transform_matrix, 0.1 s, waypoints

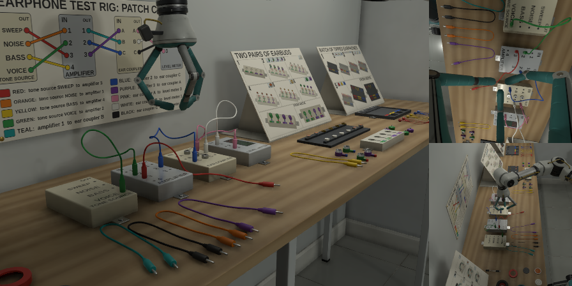R 663 -331 150, -7 0 -100, 91 -41 -7, 21, tips 0 -17 166, 15 8 166, -15 8 166. Base. Camera 67 282 318, 62 -75 -25, -77 -64 0
matrix: 0.412 0.908 -0.073 0.663 0.911 -0.413 0.001 -0.331 -0.029 -0.067 -0.997 0.150; gripper: 0.021; thumb: 0.000 -0.017 0.166; index: 0.015 0.008 0.166; middle: -0.015 0.008 0.166
base: 0.000 0.000 0.000

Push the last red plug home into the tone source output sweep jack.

matrix: 0.270 0.957 -0.107 0.644 0.962 -0.273 -0.007 -0.354 -0.036 -0.102 -0.994 0.132; gripper: 0.019; thumb: 0.000 -0.015 0.165; index: 0.012 0.007 0.165; middle: -0.012 0.007 0.165
